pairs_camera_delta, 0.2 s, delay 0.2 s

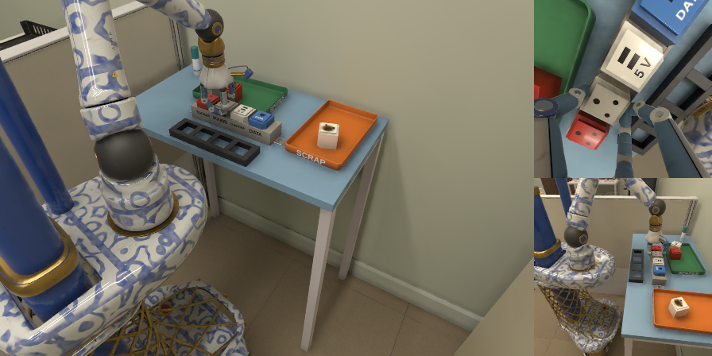R -137 -201 1097, 3 72 70, -49 62 -61, 34, tips 0 -57 146, 4 7 145, -5 7 144. Base. Camera 1527, 0 -74 -67

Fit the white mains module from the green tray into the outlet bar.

position x=-1 y=+2 z=+1 rotation rx=-0.7 ry=-0.5 rz=+0.5 grip=+21 thumb thumb_x=+0 thumb_y=-12 thumb_z=+0 index index_x=+12 index_y=+2 index_z=+1 middle middle_x=-12 middle_y=+3 middle_z=+2
